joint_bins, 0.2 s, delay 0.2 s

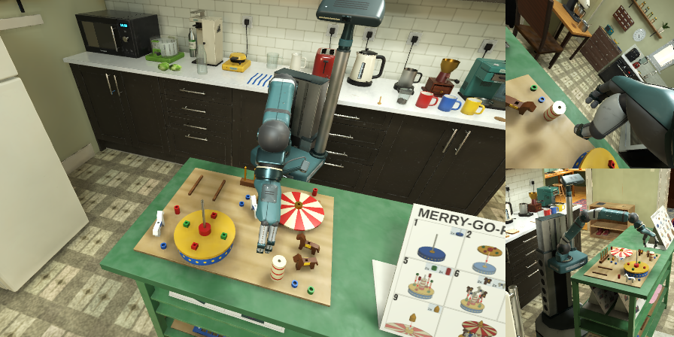R joints -27 29 65 45 -3, 661 323 1043, 8 1 -100, 87 49 7, 49, tips 15 15 124, 21 79 126, 4 78 126. Torso joints 468. Base. Camera 1016 509 1543, -67 -44 -60, -58 81 5

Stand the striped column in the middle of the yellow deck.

126 132 130 124 129 128 128 128 128 128 128 128 128 128 128 128 128 128 128
